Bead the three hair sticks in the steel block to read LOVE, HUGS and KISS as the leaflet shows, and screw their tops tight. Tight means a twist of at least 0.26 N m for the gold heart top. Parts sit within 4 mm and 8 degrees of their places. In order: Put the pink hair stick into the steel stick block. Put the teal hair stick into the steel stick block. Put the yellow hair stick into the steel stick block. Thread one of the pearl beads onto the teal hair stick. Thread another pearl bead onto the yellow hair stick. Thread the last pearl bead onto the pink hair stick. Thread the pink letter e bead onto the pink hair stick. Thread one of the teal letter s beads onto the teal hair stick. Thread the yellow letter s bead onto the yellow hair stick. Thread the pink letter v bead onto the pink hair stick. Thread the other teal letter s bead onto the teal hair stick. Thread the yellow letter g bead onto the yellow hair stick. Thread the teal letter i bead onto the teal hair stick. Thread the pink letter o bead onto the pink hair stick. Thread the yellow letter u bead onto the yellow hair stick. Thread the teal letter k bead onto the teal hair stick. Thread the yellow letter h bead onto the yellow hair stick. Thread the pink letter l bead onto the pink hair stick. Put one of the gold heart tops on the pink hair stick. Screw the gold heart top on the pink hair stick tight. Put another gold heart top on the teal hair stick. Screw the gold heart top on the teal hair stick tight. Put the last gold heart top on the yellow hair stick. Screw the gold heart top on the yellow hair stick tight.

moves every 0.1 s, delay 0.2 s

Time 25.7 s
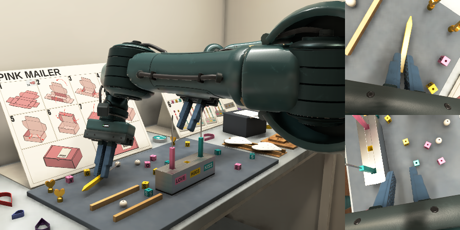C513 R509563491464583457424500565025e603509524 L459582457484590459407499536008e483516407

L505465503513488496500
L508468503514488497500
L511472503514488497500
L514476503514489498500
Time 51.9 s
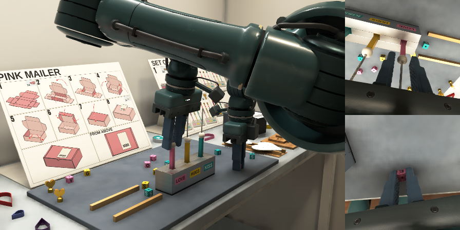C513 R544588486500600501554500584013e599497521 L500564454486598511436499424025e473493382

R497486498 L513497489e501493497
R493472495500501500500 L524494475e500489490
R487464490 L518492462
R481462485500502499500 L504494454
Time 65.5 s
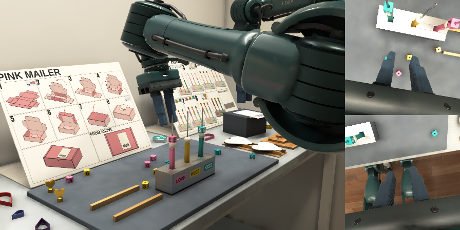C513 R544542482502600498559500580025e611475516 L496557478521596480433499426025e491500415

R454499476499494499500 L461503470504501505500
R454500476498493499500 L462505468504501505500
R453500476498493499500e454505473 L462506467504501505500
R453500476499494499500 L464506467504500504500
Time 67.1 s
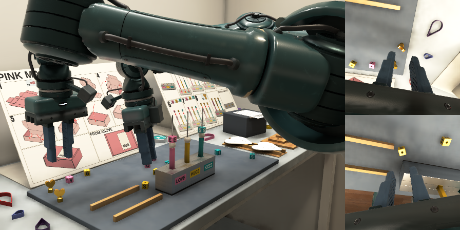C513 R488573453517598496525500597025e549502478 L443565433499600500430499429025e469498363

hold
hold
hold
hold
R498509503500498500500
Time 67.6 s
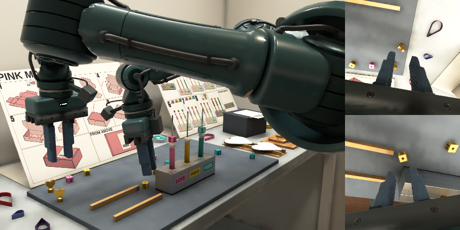C513 R488577453517598496523500597025e548505477 L443565433499600500430499429025e469498363

R496519505500497500500
R497520504
R498516502
R500511500
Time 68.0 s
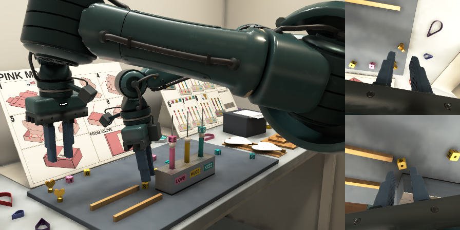C513 R487583454517598497521500598025e547508477 L443565433499600500430499429025e469498363

R500507499
R500504500
hold
hold
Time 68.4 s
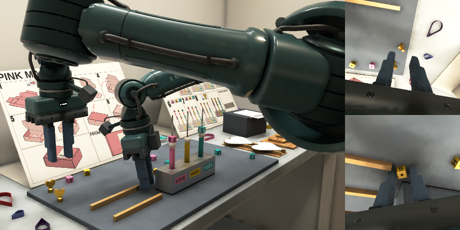C513 R487587454517598497521500598025e547512476 L443565433499600500430499429025e469498363

R500499500500500500485
hold
R500500500
hold
R500500500500500500495
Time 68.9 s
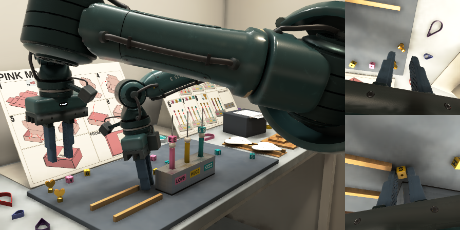C513 R487587454517598497521500598014e547512476 L443565433499600500430499429025e469498363

R500500500500500500495
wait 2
R500482500500502500500
R500463500500505500500
R502452501500507500500
R504449502500508500500
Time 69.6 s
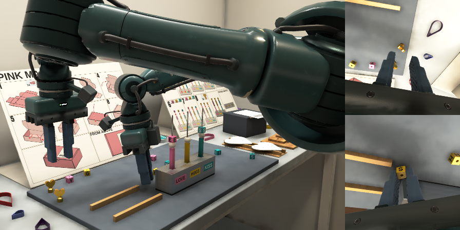C513 R487581454517599496523500597013e547510476 L443565433499600500430499429025e469498363

R506447502500510500500
R509447503500511499500
R513449505500512499500e515467509
R518452507499514499500
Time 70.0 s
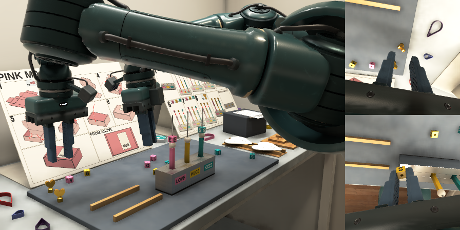C513 R489558455515599494536500593013e551497480 L443565433499600500430499429025e469498363

R529461511499515500500
R537473515500515500500
R538490515500512499500
R533503512500509499500
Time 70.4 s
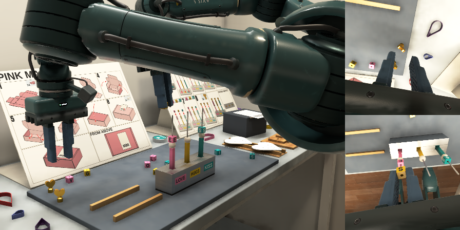C513 R500539459513599491555500583013e560482488 L443565433499600500430499429025e469498363

R519505507500505499500
hold
R500501500
hold
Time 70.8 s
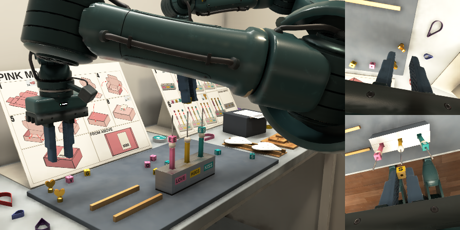C513 R511539463513599489565500576013e572477498 L443565433499600500430499429025e469498363

hold
hold
R501506500500502500500
R502512499499503500500
R501513499
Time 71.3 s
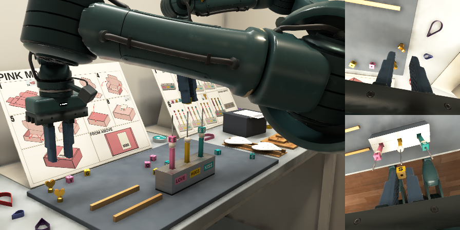C513 R511539463513599489564500576013e572477498 L443565433499600500430499429025e469498363

R500510500
R500506500
R500504500
hold
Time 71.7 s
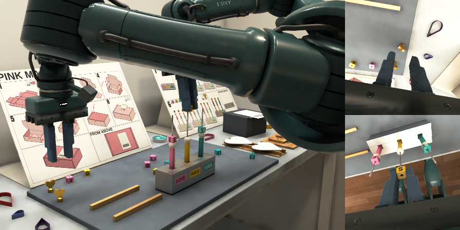C513 R511544463513598488566500575013e572479499 L443565433499600500430499429025e469498363

R500501500
hold
hold
hold
R500512500
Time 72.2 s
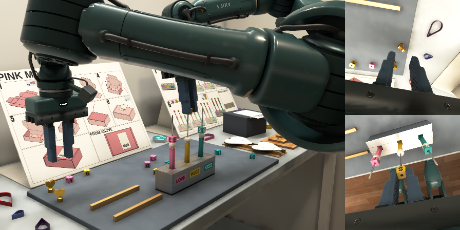C513 R511545463513598488566500575013e571480499 L443565433499600500430499429025e469498363

R500524500
R500526500
R500521500
R500516500
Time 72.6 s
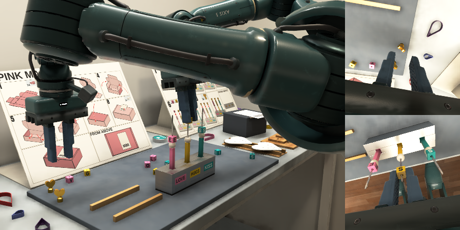C513 R511552463513598488566500575013e570482500 L443565433499600500430499429025e469498363

R500512500e498501499
R500507500e499499499
R500504500500500501514
R500502500500500500512
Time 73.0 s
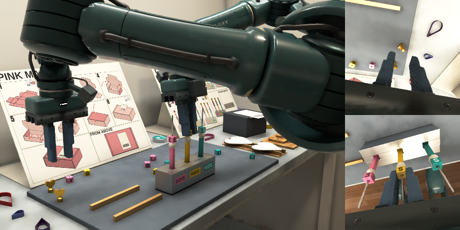C513 R511558463513598488566500575013e569485500 L443565433499600500430499429025e469498363

hold
hold
hold
hold
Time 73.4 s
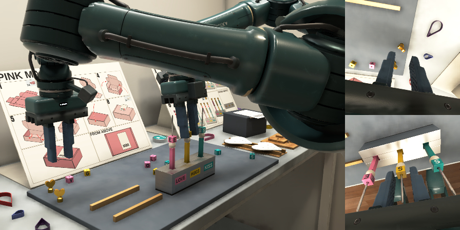C513 R511559463513598488566500575025e569485500 L443565433499600500430499429025e469498363

R514497490 L498506512
R528495483500499501500 L496512524
R538499494501495502500 L495516532
R543505510502491502500 L494517535
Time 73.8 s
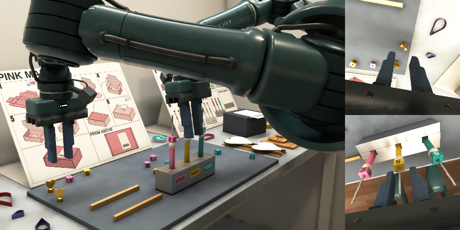C513 R515558460513598488566500575025e570484501 L443567437499600500430499429025e469499365

R539511526502489502500 L494518537
R531515537502488502500 L493518536500499501500
R527517542502487503500 L494517533
R527517543501486503500 L496514527
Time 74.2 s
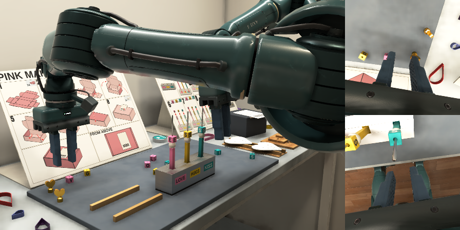C513 R532561467510599493555500583025e582481509 L440574452499600500430499429025e471505382

R527516543501487503500e541510518 L498507515
R527516543502487503500 L499502505
R526516542502487504500
R525517542501487504500e546525513
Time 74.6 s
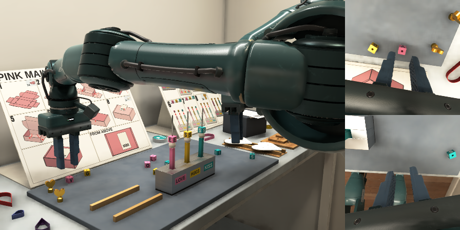C513 R544569486506600497537501593025e600485518 L439579461499600500430499428025e476512397

R524516540501487503500e545527510
R522514535501489503500e541527506
R513508521501494502500e526518503
hold
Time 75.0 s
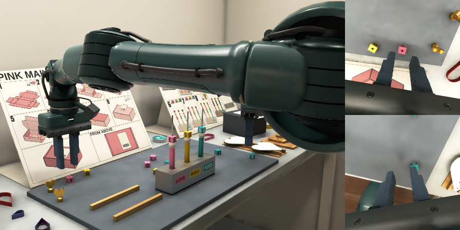C513 R555576504501600499518501598025e620495524 L439579461499600500430499428025e476512397

hold
hold
R500500500
hold
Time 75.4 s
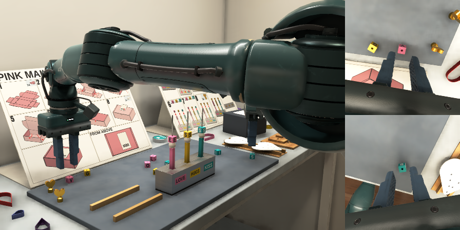C513 R557578508500600500515501599025e627500525 L438579461499600500430499428025e476511397

L500505500
L501515500499500500500
L502520500499499499500
L501519500
L500514500
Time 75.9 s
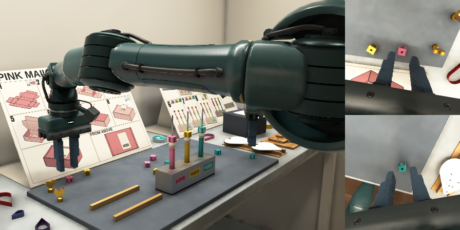C513 R557578508500600500515500599025e627500525 L439582461499600499430499428025e477513398

L500509500
L500505500
hold
hold
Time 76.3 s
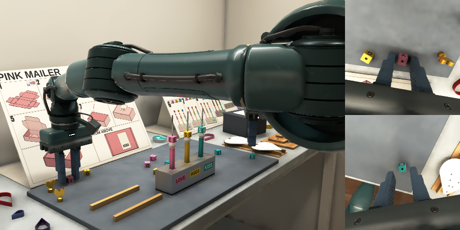C513 R557578508500600500515500599025e627500525 L439588461499600499431499428025e477517399

L500500500500500500484
hold
hold
hold
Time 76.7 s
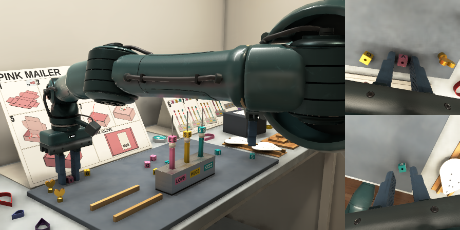C513 R557578508500600500515500599025e627500525 L439589461499600499431499428025e477518399

hold
hold
L505485499500500500496e495485494
L512470498500500500504
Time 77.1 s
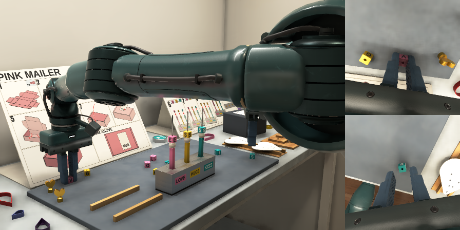C513 R557578508500600500515500599025e627500525 L439589461499600499431499428013e477518399

L521463496
L530462495500499500500
L534462495
L536464494499499499500e499471484
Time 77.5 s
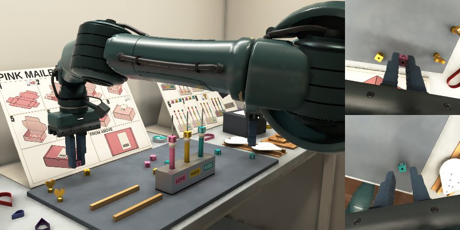C513 R557578508500600500515500599025e627500525 L446576460499600499431499428013e475509393

L537464494499499499500e501472487
L537464495499498499500
L537464495
L537465495500499499500
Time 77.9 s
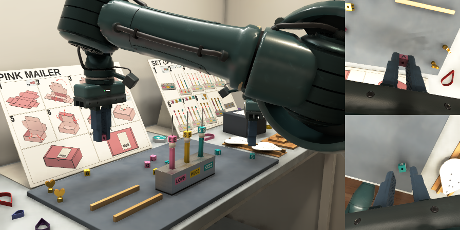C513 R557578508500600500515500599025e627500525 L462560458498600499432498426013e474496385

L538466494
L540469494499499499500
L543477493499498500500e508480498
L546487493e508482500
